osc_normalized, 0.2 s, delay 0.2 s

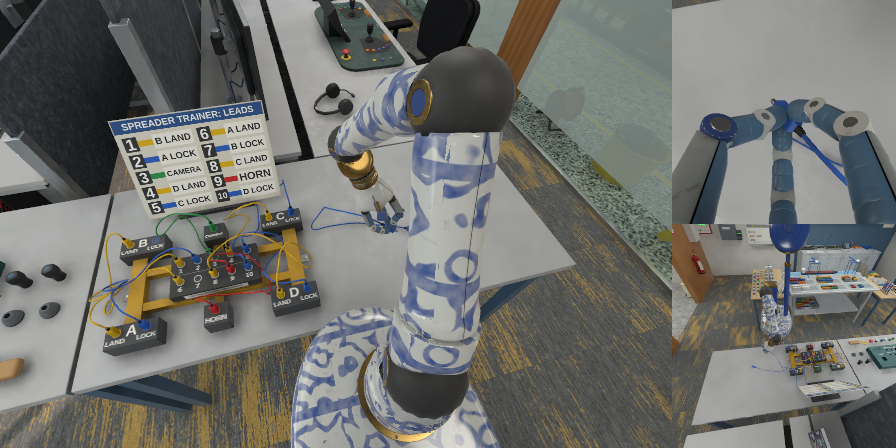R 410 -95 964, -26 -40 -88, 46 75 -47, 5, tips 0 -6 145, 12 5 146, -11 5 146. Base. Camera 10 134 1585, 56 -13 -81, -23 -97 0

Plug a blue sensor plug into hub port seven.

[0.009, 0.274, 0.091, 0.146, -0.071, -0.021, 1.00, 0.000, -0.009, 0.001, 0.000, 0.000, 0.000, 0.000, 0.000, 0.000, 0.000, 0.000, 0.000]
